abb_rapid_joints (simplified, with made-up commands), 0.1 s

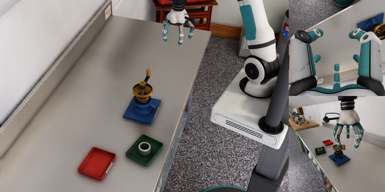R joints 23 24 100 0 56 -51, 556 -207 321, 0 0 -100, 88 47 0, 112, tips 0 -68 147, 59 -19 147, 36 50 147, -36 50 147, -59 -19 147. Torso joints 894. Base. Camera -195 1241 1335, 41 -63 -66, -84 -55 0
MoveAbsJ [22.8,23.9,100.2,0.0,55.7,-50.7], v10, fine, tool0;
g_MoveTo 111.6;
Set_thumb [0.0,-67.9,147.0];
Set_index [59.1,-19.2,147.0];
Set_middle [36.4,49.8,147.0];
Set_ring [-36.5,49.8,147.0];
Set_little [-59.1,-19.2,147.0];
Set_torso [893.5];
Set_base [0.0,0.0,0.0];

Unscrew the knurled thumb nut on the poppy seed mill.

MoveAbsJ [19.4,23.2,101.9,-0.1,54.7,-25.2], v200, fine, tool0;
g_MoveTo 92.9;
Set_thumb [0.0,-59.9,147.0];
Set_index [48.1,-15.2,147.0];
Set_middle [29.4,40.8,147.0];
Set_ring [-29.5,40.8,147.0];
Set_little [-48.1,-15.2,147.0];
Set_base [-0.1,-0.1,0.0];
